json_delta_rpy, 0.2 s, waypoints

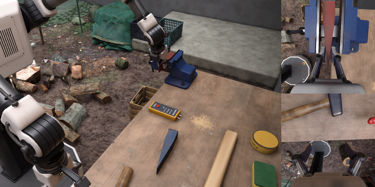R 680 -249 999, 0 0 -100, 0 -100 0, 96. L 602 499 979, 0 46 -89, 100 0 0, 15. Camera 1018 -436 1583, -39 69 -61, 86 50 1

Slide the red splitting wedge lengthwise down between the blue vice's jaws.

{"right": {"position": {"x": 0.3, "y": 1.7, "z": 0.2}, "rotation": {"roll": 0.0, "pitch": 0.1, "yaw": 0.0}}, "left": {"position": {"x": -1.1, "y": 2.8, "z": -1.9}, "rotation": {"roll": -0.3, "pitch": 0.0, "yaw": 0.1}, "grip": 0.00}}
